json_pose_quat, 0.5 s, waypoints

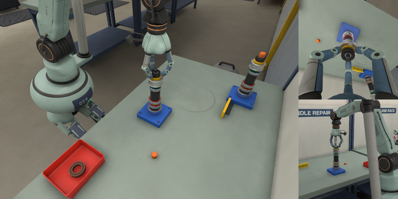R 472 23 236, 0 0 -100, 24 97 0, 41, tips 0 -29 147, 24 14 147, -24 14 147. Base. Camera 708 -458 597, -35 64 -68, 88 48 0
{"arm": {"position": [0.472, 0.023, 0.236], "rotation": [0.002, -0.119, -0.993, -0.002], "gripper": 0.041, "thumb": [0.000, -0.029, 0.147], "index": [0.024, 0.014, 0.147], "middle": [-0.024, 0.014, 0.147]}, "base": [0.000, 0.000, 0.000]}

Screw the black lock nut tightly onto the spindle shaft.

{"arm": {"rotation": [0.003, -0.098, -0.995, -0.001], "gripper": 0.030, "thumb": [0.000, -0.023, 0.147], "index": [0.019, 0.011, 0.147], "middle": [-0.020, 0.011, 0.147]}}
